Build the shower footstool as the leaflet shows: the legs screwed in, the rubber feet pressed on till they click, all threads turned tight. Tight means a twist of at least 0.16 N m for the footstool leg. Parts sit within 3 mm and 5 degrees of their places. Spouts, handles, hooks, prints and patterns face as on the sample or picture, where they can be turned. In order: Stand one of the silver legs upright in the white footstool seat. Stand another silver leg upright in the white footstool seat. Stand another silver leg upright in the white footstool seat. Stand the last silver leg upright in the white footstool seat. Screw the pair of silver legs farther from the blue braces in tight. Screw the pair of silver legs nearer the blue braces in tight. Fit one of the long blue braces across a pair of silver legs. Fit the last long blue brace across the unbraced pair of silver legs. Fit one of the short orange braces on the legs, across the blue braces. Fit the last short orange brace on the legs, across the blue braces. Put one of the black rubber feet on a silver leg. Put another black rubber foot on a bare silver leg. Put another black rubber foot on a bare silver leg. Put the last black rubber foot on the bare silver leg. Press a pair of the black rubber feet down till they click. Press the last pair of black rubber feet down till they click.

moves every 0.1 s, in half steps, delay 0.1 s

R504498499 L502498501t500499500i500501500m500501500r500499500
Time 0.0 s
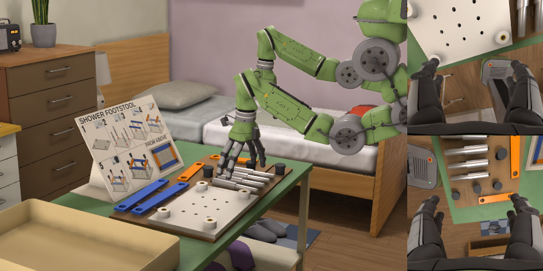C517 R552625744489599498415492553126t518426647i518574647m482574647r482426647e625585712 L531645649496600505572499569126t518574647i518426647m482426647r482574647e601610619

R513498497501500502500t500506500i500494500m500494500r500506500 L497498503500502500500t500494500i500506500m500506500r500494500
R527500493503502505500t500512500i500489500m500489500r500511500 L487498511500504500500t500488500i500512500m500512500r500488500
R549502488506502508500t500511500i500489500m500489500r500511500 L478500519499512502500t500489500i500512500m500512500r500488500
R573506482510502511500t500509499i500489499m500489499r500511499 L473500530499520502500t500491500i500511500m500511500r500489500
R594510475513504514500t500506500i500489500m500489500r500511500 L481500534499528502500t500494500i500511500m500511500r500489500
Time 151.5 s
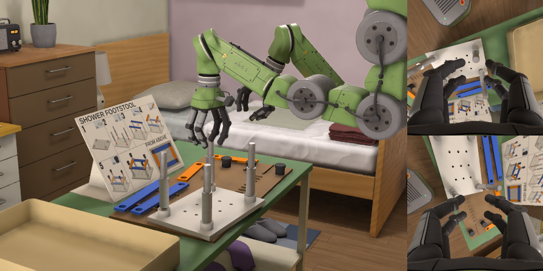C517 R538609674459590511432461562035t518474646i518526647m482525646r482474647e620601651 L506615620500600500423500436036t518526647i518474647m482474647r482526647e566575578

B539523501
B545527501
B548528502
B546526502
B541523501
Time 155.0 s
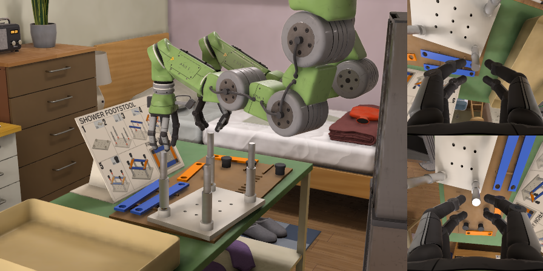C517 R510625692500600500405500532032t518476646i518524646m482524646r482476647e570586650 L475624642500600500470500404033t518524647i518476647m482476646r482524646e526572584

L501498498
hold
L501498496
hold
L501498496
hold
R501502498502498501500t500501500i500499500m500499500r500501500 L501502498502496501500t500499500i500501500m500501500r500499500
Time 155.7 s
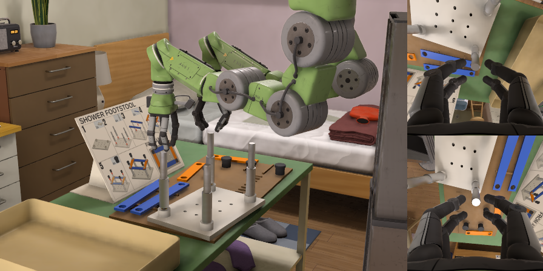C517 R510625692500600500405500532032t518476646i518524646m482524646r482476647e570586650 L475624642500600500470500405033t518524647i518476647m482476646r482524646e525572584

R501508498502492501500t500508498i500488497m500488497r500512497 L503508497502492501500t500492498i500512497m500511497r500489497
R501522496500482500500t500502500i500498500m500498500r500502500 L503524497500484500500t500497500i500502500m500502500r500498500
R501540496500474500500t500505499i500492498m500493498r500508498 L503542497500474500500t500494498i500508498m500508498r500492498
R499556498499466502500t500514495i500480492m500480492r500520492 L503556497500466500500t500486495i500519493m500519493r500481493
R499566498499462502500t500501500i500497500m500498500r500503500 L503566497500462500500t500501501i500498501m500499501r500502501
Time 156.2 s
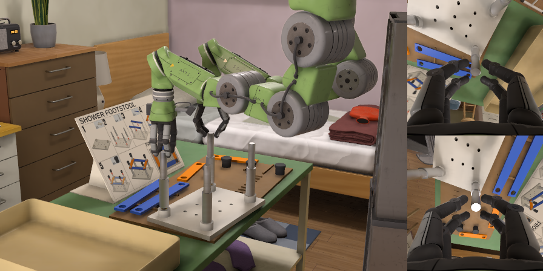C517 R509632692500600500402500518020t518481645i518517645m482517645r482483645e571589650 L475631642500600500485500401020t518518645i518483645m482482645r482517645e526574584

R501568498502464501500t500496502i500507503m500506503r500493503e502518499 L501568498502462501500e501534498
R503568497502466501500m500513505 L501566498502464501500
R503556497502470501500 L501554496502470501500
R503538497501478502500 L503538497502480501500
R503520497499464502500i500501500r500499500 L503522497499466502500
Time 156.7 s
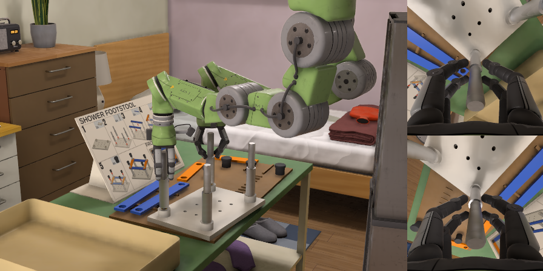C517 R509649692500600500401500486024t518480647i518520647m482520646r482480647e572595649 L475648641500600500516500401024t518520647i518480646m482481646r482520646e526581583

R503506497500432500500e499506502 L502508499500434500500m500499500
R502500499502406501500 L501498498502410501500
R501498498502398501500 L501498498502402501500
R501498498500396500500 L501498496500400500500e498494501
R501498496500396500500 L502498499500400500500e498504501
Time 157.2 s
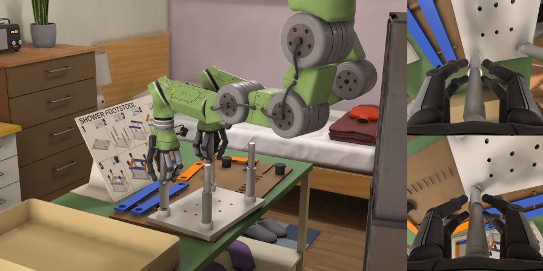C517 R509651692500600500428500431024t518480647i518520647m482520647r482480647e573596648 L475650642500600500569500428025t518520647i518480647m482480646r482520646e526580583

R503498497500396500500 L502498499500400500500
R502498499502396501500 L502500499500400500500e500502500
R502498499502396501500 L501498496502400501500
R501498498500396500500e498500499 L501498496502400501500
R501498496500396500500 L501498496500400500500e498502501
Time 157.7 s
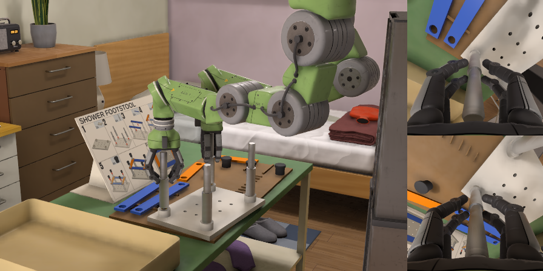C517 R509651692500600500525500403024t518480647i518520647m482520647r482480647e573591648 L475650642500600501598500521025t518520647i518480647m482480646r482520646e526580584

R501498498499396502500 L502498499500400500500
R501498498499396502500e500500500 L502498499500402500500
R502498499502396501500 L502498499500400500500e498498501
R503498497502404501500e500504500 L501498496500408500500
R503498497502418501500 L501498496500422500500
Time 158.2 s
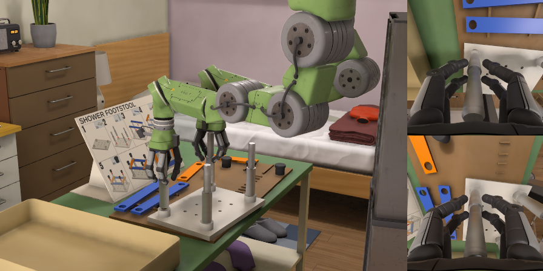C517 R509651692500600500593500464024t518480647i518520647m482520647r482480647e573591648 L475650642500600500543500590025t518520647i518480647m482480646r482520646e526579584

R501498498502428501500 L503500497500430500500
R501498498500424500500e498504501 L501496498502448501500e497472503
R501498498500410500500 L501498498500474500500
R502498499500400500500 L501498498
R503498497500396500500e500500500
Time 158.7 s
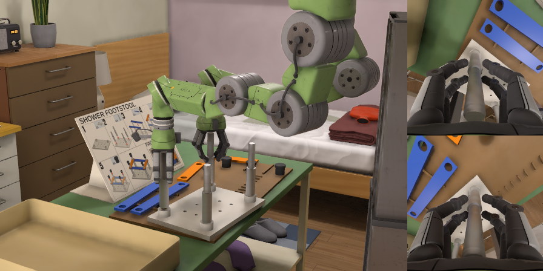C517 R509651692500600500592500539024t518480647i518520647m482520647r482480647e573591648 L475650642500600500499500600025t518520647i518480647m482480646r482520646e525575584

R503498497500396500500 Le500498500
R501498496502396501500e498506501 L503498497e498494501
R501496498501396502500
R502500499500396500500
R501496498500418500500
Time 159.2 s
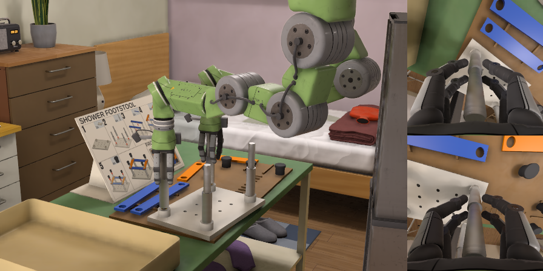C517 R509651692500600500521500598024t518480647i518520647m482520647r482480647e573591648 L475650641500600500499500600025t518520647i518480647m482480646r482520646e525575584

R501500496500460500500
hold
hold
R502498499500500500500
hold
hold
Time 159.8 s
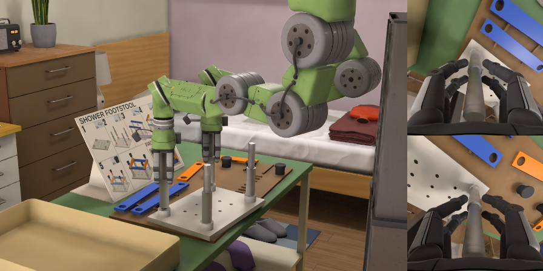C517 R509651692500600500493500600024t518480647i518520647m482520647r482480647e573590648 L475650641500600500499500600025t518520647i518480647m482480646r482520646e525575584

R501498496t500505500i500495500m500495500r500505500 L499498498t500494500i500505500m500505500r500495500
L495498497502500501500
Rt500505500i500495500m500495500r500505500 Lt500494500i500505500
Rt500505500i500495500m500495500r500505500 Lt500494500i500505500m500505500r500495500
Rt500505500i500495500m500495500r500505500 Lt500494500i500505500m500505500r500495500
Rt500505500i500495500m500495500r500505500 Lt500494500i500505500m500505500
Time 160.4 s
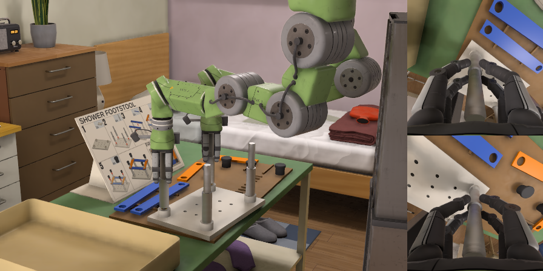C517 R509651692500600500493500600013t518486647i518515647m482515647r482485647e573590648 L474650641500600501499499600013t518513647i518485647m482485646r482515646e525575584

Rt500501500i500495500m500495500r500506500 Lt500494500i500505500m500501500r500498500
Ri500494500m500495500r500506500 Lt500495500i500505500r500500499
Ri500499500m500495500r500506500 Li500505500
R503498497500502500500i500500499m500494499r500500499e498498501 L501500496500502500500i500505500e500508500
R503500497500516500500t500506498i500493497m500495498r500507497 L501500496500516500500t500495497i500505497m500507497r500493498
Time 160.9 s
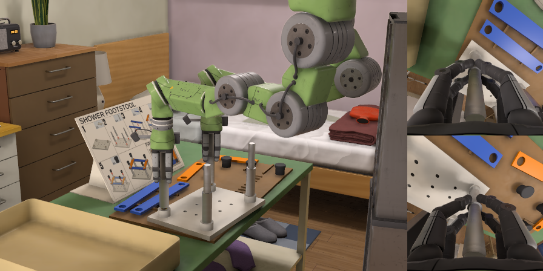C517 R509651692500600500493500600007t518487647i518510648m482509647r482491648e573589648 L474650641500600501499499600000t518506647i518491647m482486647r482514647e525575584

R501502496500536500500t500509496i500487494m500491495r500511494 L503502497500536500500t500491495i500510494m500513495r500488496
R501500498500568500500t500509496i500487495r500511495 L503500497500568500500t500490495i500512494m500514495r500486495
R502498499500596500500t500508497m500491495r500511495 L501500496499596502500t500493497i500509496m500510497r500490497
R502498499500610500500i500488495m500490495 L501498498499610502500i500510495m500509496r500490496
R501498496500614500500t500508497i500487495m500489495r500512495 L501498498500614500500t500492496i500512495m500510496r500489496
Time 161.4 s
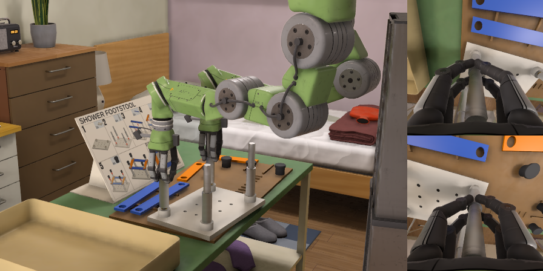C517 R509651692500600500539500592001t519490646i518508646m482506646r482493646e573592648 L474650641500600500545500589000t519504646i518493646m482491645r482511646e525578584

R501498498500614500500t500509496i500486494m500488494r500514494 L501498498500614500500t499490496i500514494m500511495r500487495
R501498498500614500500t500510496m500487494 L501498498500612500500t499490495i500514493r500487494
R501498498501614498500i500486493r500514493 L501498498500614500500m500511495r500487494
R501498498501612498500 L501498496500614500500t499490495i500515493r500487494
R501498498500612500500 L501498496500612500500
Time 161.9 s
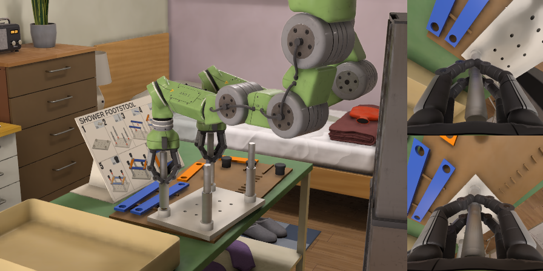C517 R509651692500600500599500512000t519493646i518506646m482506646r482494646e573596648 L474650641500600500600500506000t519504646i518493646m482493645r482509645e525581584

R501496498500614500500 L501498496499614502500
R502496499500614500500 L501498496499614502500
R502496501500614500500 L501498496500614500500
R502496501501614498500 L499498496500614500500
R502496501501612498500 L499498496499612502500r500488495
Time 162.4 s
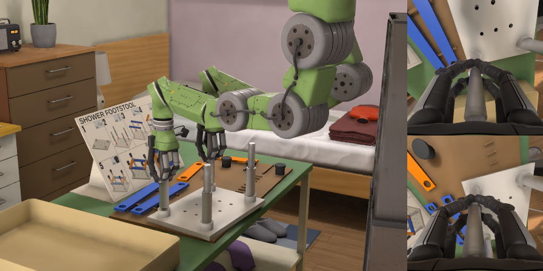C517 R509651691500600500560500420000t519493646i518506646m482506646r482494646e572601649 L474650642500600501555501417000t519504646i518493646m482493645r482508645e526585583

R502496501500612500500 L499498496499612502500
R502496499500614500500 L499498496499614502500
R502496499501614498500 L499498496498614501500
R502496499501614498500 L500498494498614501500m500511495
R502496499500614500500e497506503 L500496494500612500500
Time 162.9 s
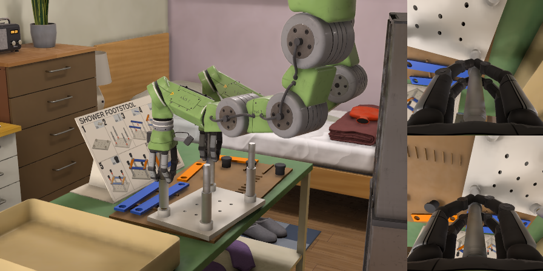C517 R509651691500600500461500408000t519493646i518506646m482506646r482494646e571606649 L474651642500600500456500410000t519503646i518492646m482493645r482507645e526588583

R502496499500614500500 L499496496500612500500
R502496499501614498500 L499496496499614502500
R502496499501612498500 L499496496499614502500
R502496499500612500500 L499498496499614502500
R502496499500614500500 L499498496500614500500
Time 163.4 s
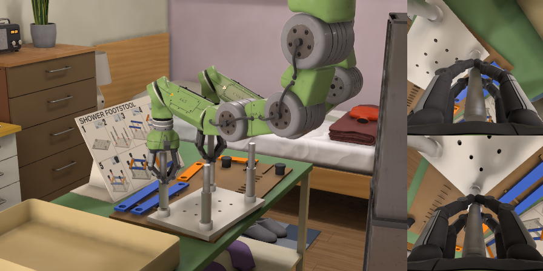C517 R509651692500600500401500487000t519493646i518506646m482506646r482494646e571609650 L474651642500600500400500493000t519503646i518492646m482493645r482507645e526591583

R502496499500614500500 L501496496500612500500
R502496499500614500500 L501496496502614501500
R501496498500614500500 L501496496501614502500
R501496496500608500500 L501496496499608502500
R503498497500582500500 L501498498500582500500
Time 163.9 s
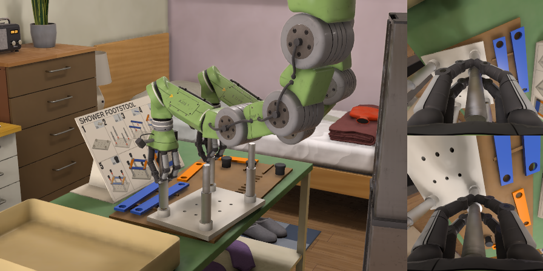C517 R509651692500600500439500580000t520493646i518506646m482506646r482494646e570613650 L474651641500600501444500583000t519503646i518492646m482493645r482508645e526594583

R502498499500552500500 L501500498500554500500
R503498497500526500500 L501500496500526500500t499492496i500513494m500509496r500491496
R501498496 Lt499491495i500515493m500510495r500489495
Lt499493497i500511495m500506497r500493497
L501498496502500501500
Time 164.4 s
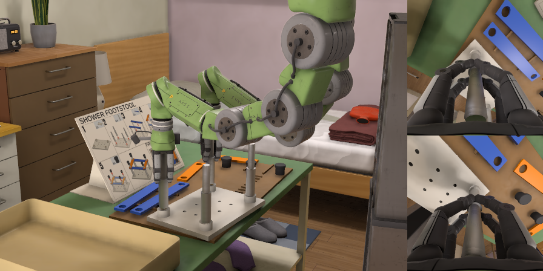C517 R509651692500600500479500598000t520493646i518506646m482506646r482494646e569615651 L474651641500600500485500599000t519504646i518492646m482493645r482508645e525595584

hold
L501500498500500500500
hold
Li500512495m500508497r500492496
Rm500487494 Lt499492496r500491496
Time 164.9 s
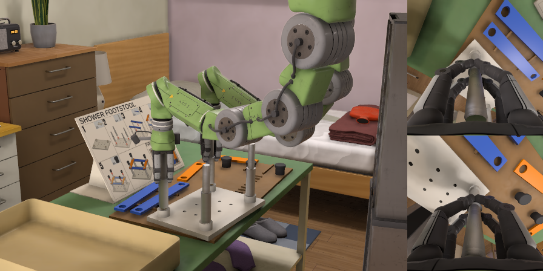C517 R509651692500600500479500598000t520493646i518506646m482506646r482494646e569615651 L474651641500600500485500599000t519504646i518492646m482493645r482508645e525595584

R501502498t499502498i500494496m500494496r500507496 L501502496t499499498i500506497m500502498r500497498
R501504498t499491500i500507500m500507500r500493500 L501504496t499511500i500493500m500492501r500508501
Rt499484501i500516501m500516501r500484501 L501506496t499519500i500485500m500485501r500515501
R501502496500498500500t499484502i500518502m500518502r500482502 L501504498500498500500t499520501i500484501m500483502r500516502
R501496498500484500500t499488501i500517501m500515501r500482501 L500496500500484500500t499515500i500487500r500514501
R502490499500464500500t500496500i500507500m500506500r500493500 L502490499500464500500t500505500i500494500m500495500r500505500
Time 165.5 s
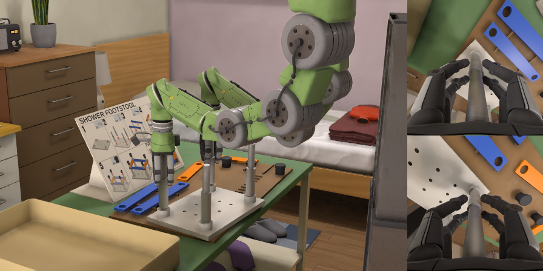C517 R509652691500600500477500597026t519478647i518520647m482520647r482480647e569615651 L474652641500600500483500599027t518522646i518480646m482479646r482521646e525595584

R503492497500434500500i500501500 L505492497500434500500t500499500i500498500m500499500r500501500
R503496497500408500500t500501500r500501500 L505496497500408500500
R503496497500396500500t500501500 L503496497502396501500r500499500
R502498499499392502500r500501500 L501498496502392501500
R501500498499392502500 L501498498500392500500
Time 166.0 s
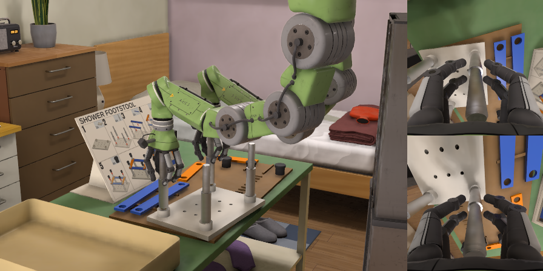C517 R509651691500600500418500557032t518476646i518524647m482524646r482476646e570612650 L474650641500600501421499562032t518523646i518476646m482476646r482524647e526593583

R501498498502392501500 L500498500500392500500
R501498498502392501500 L501498498501392498500
R502498499500392500500 L501498496501392498500
R503498497500392500500 L503498497500390500500
R503498497500392500500 L503498497500392500500
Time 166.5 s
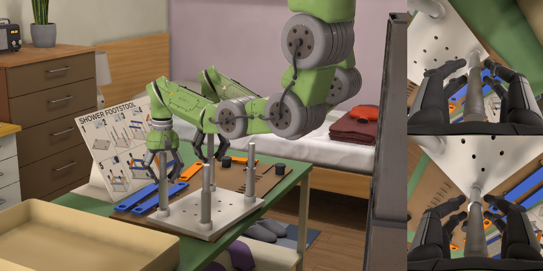C517 R509651692500600500408500461031t518476646i518524647m482524646r482476646e571609650 L474650641500600500406500467031t518523646i518476646m482476646r482524647e525589583

R501498498499392502500 L502498499502392501500
R501498498501392502500 L501498498502392501500
R501498498502392501500 L501500498500392500500e498494501
R503498497500392500500 L501498496500392500500
R501498496500392500500 L501498496500392500500
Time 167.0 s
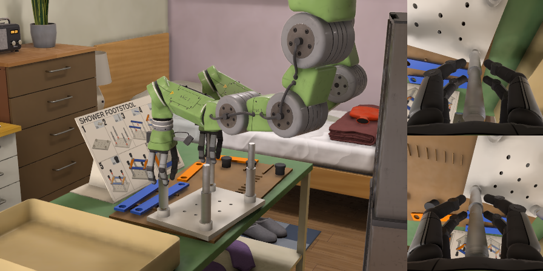C517 R509651692500600500483500401031t518476646i518524647m482524646r482476646e572606649 L474650641500600500477500403031t518523646i518476646m482476646r482524647e526586583

R503498497502392501500 L503500497501392498500
R501496498501392502500 L502498499502392501500
R502498499499392502500 L501498498502392501500
R502498499500392500500 L503498497500392500500
R503498497500392500500 L501498496500392500500
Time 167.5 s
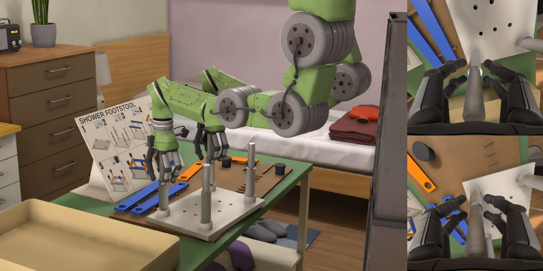C517 R509651692500600500574500432031t518476646i518524647m482524646r482476646e572601649 L474651641500600500569500428031t518523646i518476646m482476646r482524647e526583583

R501498498502392501500 L501498498500392500500
R501498498501392502500 L501498498502392501500e498502499
R501498496499392502500 L502498499502392501500
R503498497500392500500e500494500 L503500497502392501500e500504500
R502498499500392500500e497500503 L503498497500392500500e498502501
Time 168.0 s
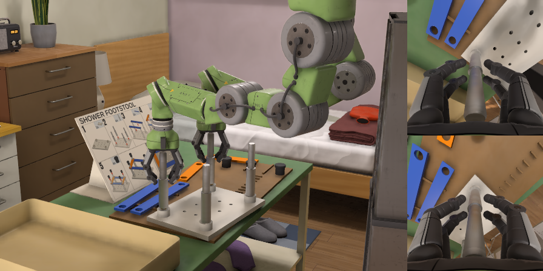C517 R509651692500600500597500525031t518476646i518524647m482524646r482476646e573598648 L474650641500600500598500519031t518523646i518476646m482476646r482524646e525580584

R501498498500392500500 L501498496501392498500
R501498498501392502500 L501498498502392501500e498500501
R501498498501392502500 L501498498500392500500
R503498497500394500500e499492502 L503500497500394500500e498496501
R503498497500400500500 L502496499502400501500
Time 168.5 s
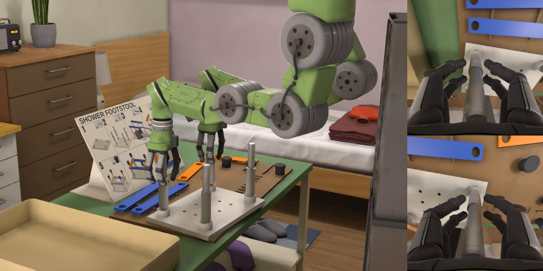C517 R509651692500600500531500595031t518476646i518524647m482524646r482476646e573595648 L474650641500600500537500593031t518523646i518476646m482476646r482524646e525580584

R501498498500436500500 L503500497500434500500
R502498499500476500500 L501498498500474500500
R501498498e498502501 Le497478503
hold
hold
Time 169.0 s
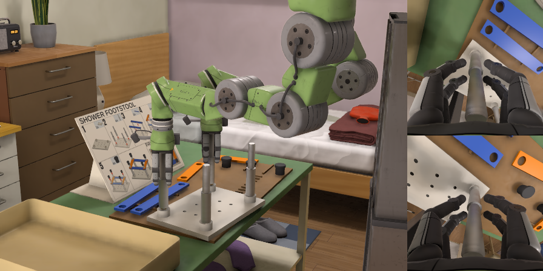C517 R509651692500600500493500600031t518476646i518524647m482524646r482476646e573595648 L474651641500600500499500600031t518523646i518476646m482476646r482524646e525577584

R503498497t500502500i500498500m500498500r500502500 Lt500498500i500502500m500502500r500498500
R503498495t500505500i500495500m500496500r500505500 L499498498t500496500i500505500m500504500r500495500
Rm500496500 Lt500496500m500504500
Rt500505500i500495500m500496500r500505500 Lt500496500i500505500m500504500r500495500
Rt500505500i500495500m500496500r500505500 Lt500496500i500505500m500504500r500495500
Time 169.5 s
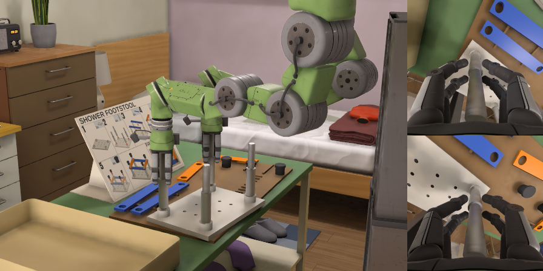C517 R509651691500600500494500600023t518481646i518520647m482521646r482480646e573595648 L474651641500600500499500600024t518519646i518480646m482480646r482520646e525576584

Rt500505500i500495500m500496500r500505500 Lt500496500i500505500m500504500r500495500
Rt500505500i500495500m500496500r500505500 Lt500496500i500505500m500504500r500495500
Rt500505500i500495500m500496500r500505500 Lt500496500i500505500m500504500r500495500
Rt500505500i500495500m500496500r500505500 Lt500496500i500505500m500504500r500495500
Rt500502500i500495500m500496500r500505500 Lt500496500i500505500m500504500r500495500
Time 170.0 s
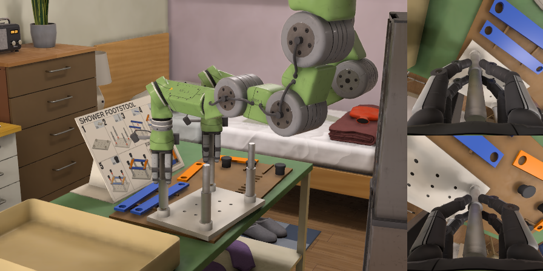C517 R509651691500600500494500600009t518488647i518513647m482515646r482487647e573595648 L474650641500600500499500600011t518513646i518487647m482485646r482514647e525576584

Rt500499500i500499500m500496500r500505500 Lt500496500i500505500m500504500r500500499
R502498499500502500500m500495500r500505500 L503500497500502500500t500496500i500505500m500505500r500501499
R502500499500516500500r500505500 L501500496500516500500t500496500i500505500m500499500e498514501
R503502497500536500500i500500499m500495500r500505500e500488500 L501500498500536500500t500496500i500504500m500499500e500530500
R501500496500568500500m500495500 L502500499500568500500t500499500i500502499m500503499r500498500
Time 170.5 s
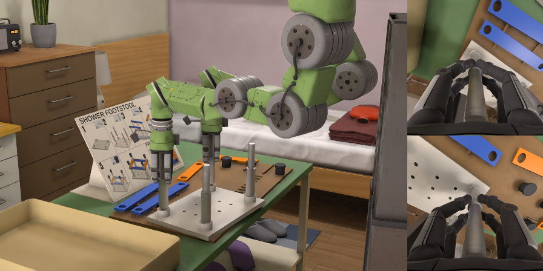C517 R509652691500600500502500600009t518487647i518512647m482509646r482493647e573595648 L474651641500600500507500600000t518508647i518493647m482488647r482514646e525577584

R501498498500596500500m500495500 L502500499500596500500t500496498i500507496m500510497r500492497
R502498499500610500500t500504498i500494498m500495497r500506497 L503502497500610500500t500494496i500511494m500514495r500488495
R502498499500612500500t500508497i500488496m500490495r500511494 L501500498500614500500t500493496i500512494m500513495r500487495
R501500498501612498500t500512495i500484493m500486492r500516491 L501498498500614500500t500492496i500513493m500513494r500487495
R501498498501614498500r500515492e495508503 L502498499500614500500i500514493e500520500
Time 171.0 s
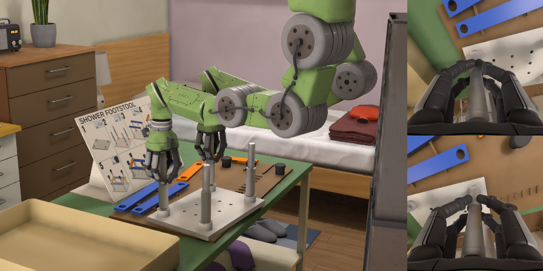C517 R509652691500600500580501560004t519489646i518509646m482507646r482495647e573596648 L473651641500600500583500555000t519506645i518494646m482493645r482511645e525582584

R501498498502614501500 L503498497500614500500m500512494r500488495
R502496499502614501500 L503496497500614500500t499492496r500488495
R502496499500614500500 L503496497500612500500
R502498501500614500500 L501498496500612500500
R502498501500612500500 L501498496500614500500
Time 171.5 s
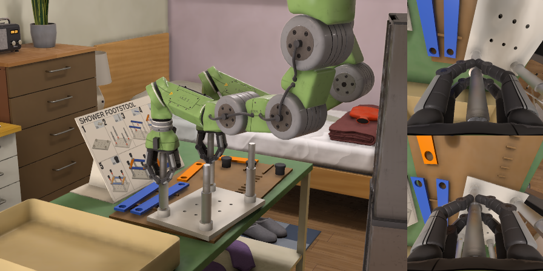C517 R509652691500600500592500461001t519491645i518508645m482507646r482496646e573600648 L474651642500600500590500456000t519506645i518494646m482494645r482510645e525587584

R502496499501612498500 L501496496500614500500
R504496499501614498500 L501496496500614500500
R504496501500614500500 L500496494499612502500
R502498499500614500500 L500496494499612502500
R502496499501614498500 L498496493500614500500
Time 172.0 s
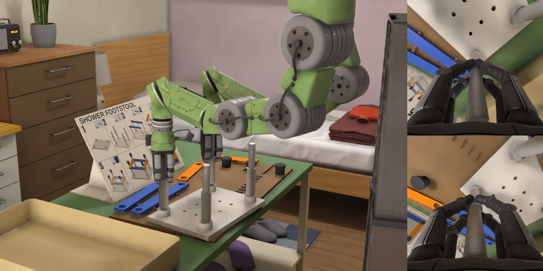C517 R509652691499600500513500401001t519491645i518508645m482507646r482496646e572605649 L474651642500600500507500400000t519506645i518494646m482494645r482509645e525590584

R502496499501614498500 L498496493500614500500
R502498501500614500500 L498496493499612502500
R502496501500614500500 L497496495499612502500
R504496499500614500500 L499496496500614500500
R502496499501612498500 L499496496500614500500
